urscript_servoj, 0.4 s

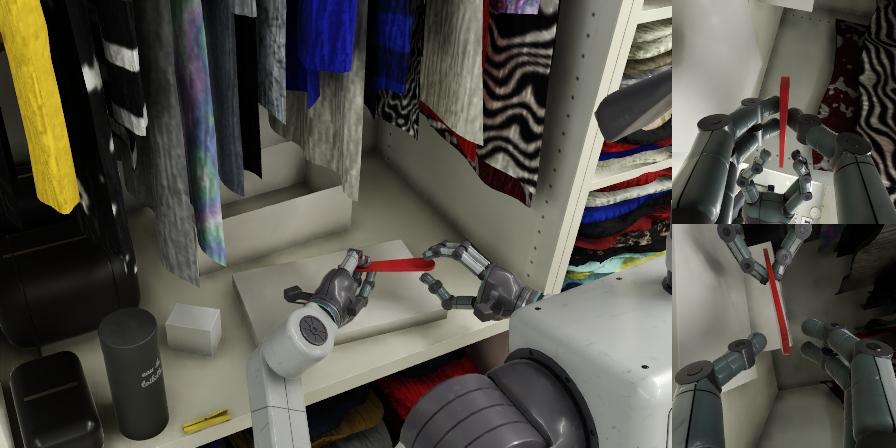R joints 9 25 -41 123 -51 -18 72, 562 -22 119, 86 51 1, 7 -14 99, 31, tips 0 -25 145, 12 24 147, -12 23 146. L joints 17 23 -10 111 -99 42 -49, 613 78 113, 60 -78 -16, 19 -5 98, 0, tips 0 9 145, 12 -9 146, -12 -8 146. Torso joints 119. Camera -199 585 910, 70 -39 -60, -46 -89 4
servoj([0.1543, 0.4416, -0.7069, 2.1462, -0.8965, -0.3207, 1.2575]) # right
rq_move(193) # right
set_thumb([0.000, -0.025, 0.145]) # right
set_index([0.012, 0.024, 0.147]) # right
set_middle([-0.012, 0.023, 0.146]) # right
servoj([0.2972, 0.4022, -0.1692, 1.9392, -1.7312, 0.7413, -0.8485]) # left
rq_move(255) # left
set_thumb([0.000, 0.009, 0.145]) # left
set_index([0.012, -0.009, 0.146]) # left
set_middle([-0.012, -0.008, 0.146]) # left
set_torso([0.119])

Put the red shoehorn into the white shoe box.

servoj([-0.0736, 0.4977, -0.6015, 2.3274, -1.0091, -0.3304, 1.3027]) # right
rq_move(191) # right
set_thumb([0.000, -0.024, 0.145]) # right
set_middle([-0.012, 0.023, 0.147]) # right
servoj([0.4223, 0.3642, -0.1590, 1.9070, -1.9539, 0.7468, -0.5637]) # left
set_thumb([0.000, -0.013, 0.133]) # left
set_index([0.012, 0.009, 0.138]) # left
set_middle([-0.012, 0.009, 0.138]) # left
